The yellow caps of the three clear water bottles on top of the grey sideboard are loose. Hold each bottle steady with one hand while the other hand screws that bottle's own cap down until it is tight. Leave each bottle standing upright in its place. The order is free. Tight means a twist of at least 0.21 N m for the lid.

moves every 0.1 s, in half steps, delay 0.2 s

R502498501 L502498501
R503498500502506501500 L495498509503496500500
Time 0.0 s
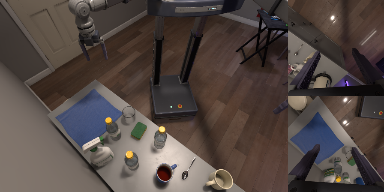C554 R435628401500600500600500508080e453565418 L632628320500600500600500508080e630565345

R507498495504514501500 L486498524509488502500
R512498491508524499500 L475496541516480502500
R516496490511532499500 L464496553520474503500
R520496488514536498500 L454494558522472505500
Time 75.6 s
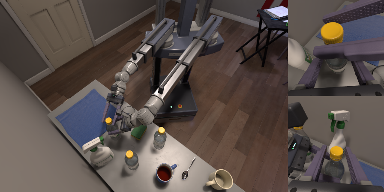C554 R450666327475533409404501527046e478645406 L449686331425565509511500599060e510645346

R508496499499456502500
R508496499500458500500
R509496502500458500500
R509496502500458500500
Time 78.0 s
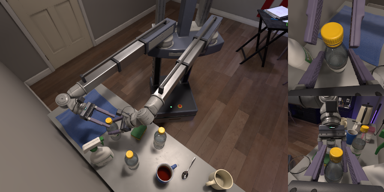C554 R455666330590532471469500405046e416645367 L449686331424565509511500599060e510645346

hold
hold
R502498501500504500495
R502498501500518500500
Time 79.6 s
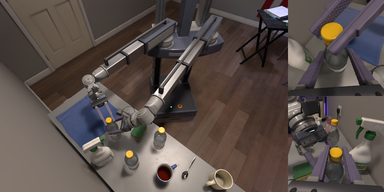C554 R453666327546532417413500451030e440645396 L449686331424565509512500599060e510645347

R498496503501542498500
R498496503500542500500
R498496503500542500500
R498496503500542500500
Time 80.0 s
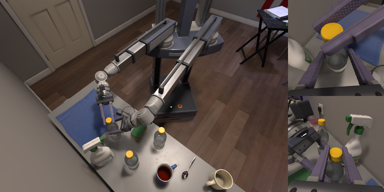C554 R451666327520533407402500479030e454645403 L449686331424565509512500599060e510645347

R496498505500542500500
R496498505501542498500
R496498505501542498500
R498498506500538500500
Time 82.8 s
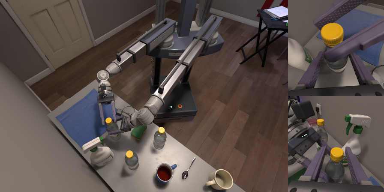C554 R452666327523532408403500476046e456645404 L449686331425565509511500599060e510645346

R508498503500458500500
R506498505500458500500
R506498505500458500500
R508498503500460500500
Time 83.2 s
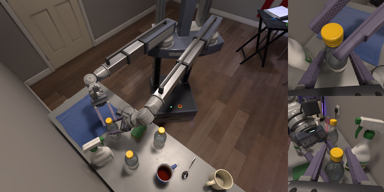C554 R453666327546533417413500451046e441645398 L449686331425565509511500599060e510645346

R508498503500460500500
R506496505500458500500
R503496505500458500500
R503498505500458500500
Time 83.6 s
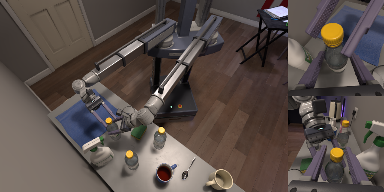C554 R454666328570533437433500426046e429645388 L449686331425565509511500599060e510645346

R506498505500458500500
R506496505500458500500
R503496505500466500500
hold
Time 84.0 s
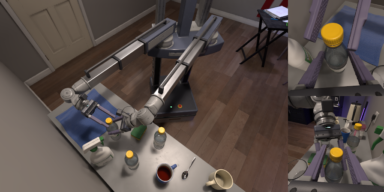C554 R455666329584533457455500411046e419645375 L449686331425565509511500599060e510645347

hold
hold
R503496500500500500481
hold
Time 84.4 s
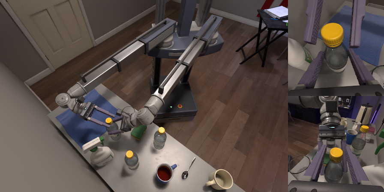C554 R455666330590532470469500405046e416645367 L449686331424565509511500599060e510645347

hold
hold
hold
hold
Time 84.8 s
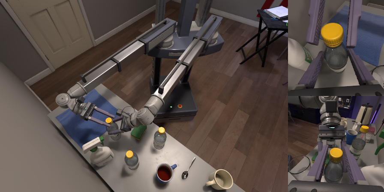C554 R455666330590532470469500405034e416645367 L449686331424565509511500599060e510645347

R502498501500508500494
R501498498500524500500
R500498497500538500500
R500498497500542500500
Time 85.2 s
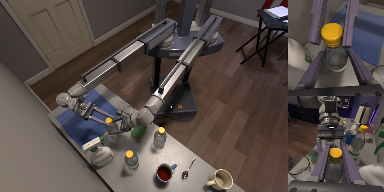C554 R455666329589532467465500406031e416645368 L449686331424565509511500599060e510645347

R500498497500542500500
R498498496501542498500
R497498498501542498500
R498498499500542500500
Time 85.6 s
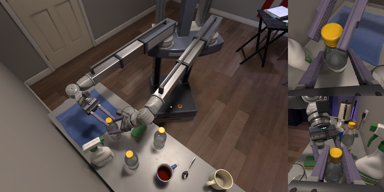C554 R454666328577532445442499418030e424645381 L449686331424565509512500599060e510645347

R498498499500542500500
R498498499501542498500
R497498500501542498500
R497496500500542500500
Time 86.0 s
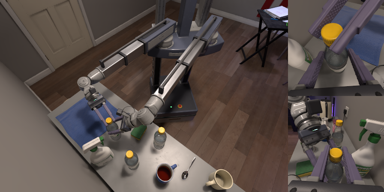C554 R453666327558532425421499439030e435645393 L449686331424565509512500599060e510645347

R499496502500542500500
R498496503501542498500
R498496503501542498500
R498496503501542498500
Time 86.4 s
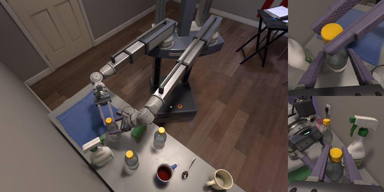C554 R452666327530532410405499468030e448645401 L449686331424565509512500599060e510645347

R498496503500542500500
R498496503500542500500
R498498503501542498500
R496498505500542497500
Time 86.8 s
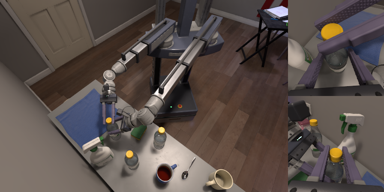C554 R451666326502533405400499497030e463645406 L449686331424565509512500599060e511645347

R498498506500542497500
R498498506500540500500
R499498504500534500500
R500496503498522499500
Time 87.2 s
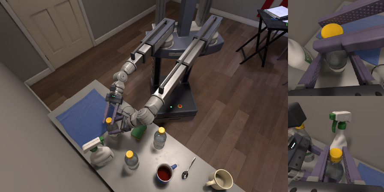C554 R449666327476533409403500526031e476645406 L449686331425565509513500599060e510645346

hold
hold
hold
R503496502500502500515 L498496499500496500520
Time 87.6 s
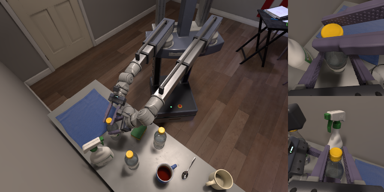C554 R449666327465533412407500537031e483645404 L449686331425565510513500599060e510645346

hold
hold
hold
hold
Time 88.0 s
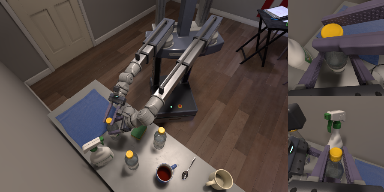C554 R449666327465533412407499537030e483645404 L449686331425565510513500599060e510645346

L503496502
hold
hold
R503488500496498502500 L499488502501500506500
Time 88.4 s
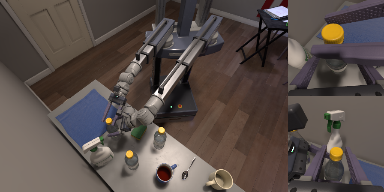C554 R449666327465533412407500537046e483645404 L449686331424565509511500599080e510645346

R504474501489492504500 L495472503502500514500
R506458505482486506500 L493456502501500524500
R511446509477484507500 L496444502504500531500
R514440511474484507500 L500434500504500534500
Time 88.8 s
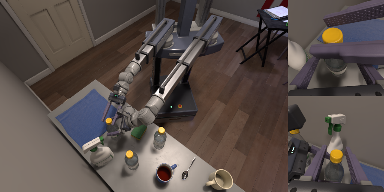C554 R450663327467528410406500534046e483645405 L448683331420560509511500599080e511645347

R518432516471488508500 L507424501504500537500
R518424522470492509534 L516416502505500539500
R516424531470496509500 L530412501503500541500
R514428537470500509500 L541408499505500542500
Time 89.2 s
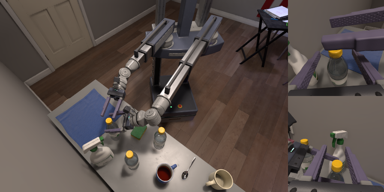C554 R452651330475509403403501525046e481646411 L448670331408539510511500599080e518646346

R515434542471502508500 L551408497505500542500
R515440545474504507500 L559410493506500541500
R513448541478504505500 L557422492504502537500
R512462533483502505500 L547438492502502527500
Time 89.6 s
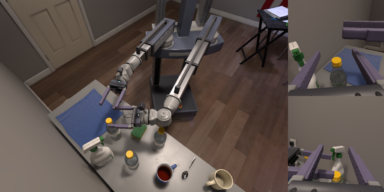C554 R455638337475488404403500525067e483645418 L457653331401511511511500599080e529645346

R508476519490500503500 L527464495500500516500
L511484499
hold
hold
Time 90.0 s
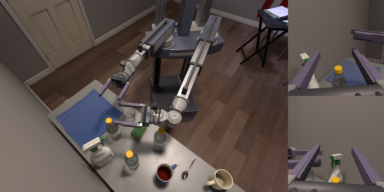C554 R456632343475478406403500526080e486646423 L464643329401495511511500599080e537646345

L502496501
hold
hold
L500496503
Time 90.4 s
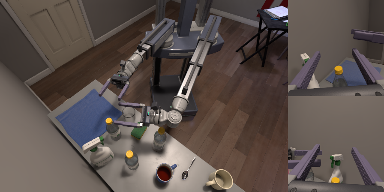C554 R456632343475478406403500526080e486645423 L464643329401495511511500599080e538645345

hold
hold
hold
hold
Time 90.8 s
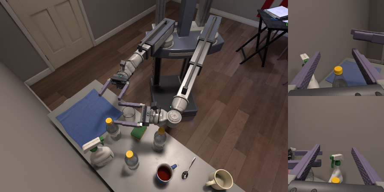C554 R456632343475478406403500526080e486645423 L464643330401495511511500599080e537645345

hold
hold
hold
hold
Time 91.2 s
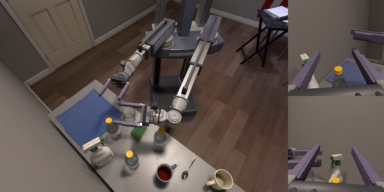C554 R456632343475478406403500526080e486645423 L464643330401495511511500599080e537645345

hold
hold
hold
hold
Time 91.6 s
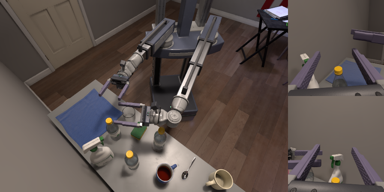C554 R456632343475478406403500526080e486645423 L464643330401495511511500599080e537645345

hold
hold
hold
hold
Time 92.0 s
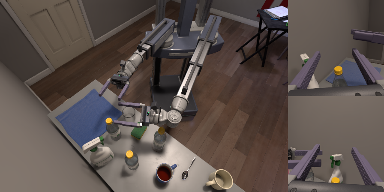C554 R456632343475478406403500526080e486645423 L464643330401495511511500599080e537645345

done
